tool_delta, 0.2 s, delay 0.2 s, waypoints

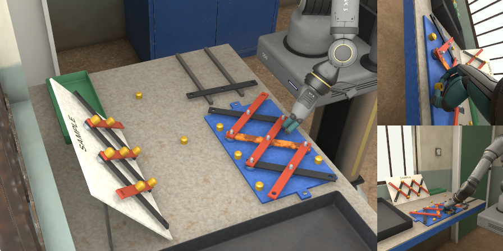R 254 821 923, -31 93 20, -55 0 -84, 5, tips 15 26 90, 16 50 91, 5 37 59. Base. Camera 830, 1 66 75, 100 -2 0

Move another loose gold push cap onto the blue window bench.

R480505465500500500495t501509496i500491496m500500497 B501499500
